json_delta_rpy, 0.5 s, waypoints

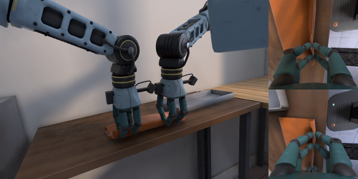R 324 11 27, 14 -2 -99, -98 16 -14, 0, tips 18 -4 132, 19 11 132, -19 9 132, -19 -7 132. L 348 154 27, 14 -2 -99, -98 16 -14, 0, tips 18 4 129, 19 -12 130, -19 -7 129, -19 9 129. Base. Camera -17 326 216, 85 -49 -18, -51 -85 -11

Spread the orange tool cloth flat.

{"right": {"position": {"x": -1.9, "y": -0.3, "z": -2.1}, "rotation": {"roll": 0.0, "pitch": 0.1, "yaw": 0.0}, "thumb": {"thumb_x": 0.0, "thumb_y": 16.0, "thumb_z": -8.7}, "index": {"index_x": 0.0, "index_y": -23.4, "index_z": -11.7}, "middle": {"middle_x": 0.0, "middle_y": -22.3, "middle_z": -12.5}, "ring": {"ring_x": 0.0, "ring_y": 23.2, "ring_z": -13.5}}, "left": {"position": {"x": -1.7, "y": 0.5, "z": -2.5}, "rotation": {"roll": 0.0, "pitch": 0.1, "yaw": 0.0}, "thumb": {"thumb_x": 0.0, "thumb_y": -9.0, "thumb_z": -4.2}, "index": {"index_x": 0.0, "index_y": 16.7, "index_z": -7.8}, "middle": {"middle_x": 0.0, "middle_y": 12.6, "middle_z": -6.1}, "ring": {"ring_x": 0.0, "ring_y": -12.9, "ring_z": -6.0}}, "base": {"forward": 0.3, "left": 0.4, "turn_left": 0.0}}
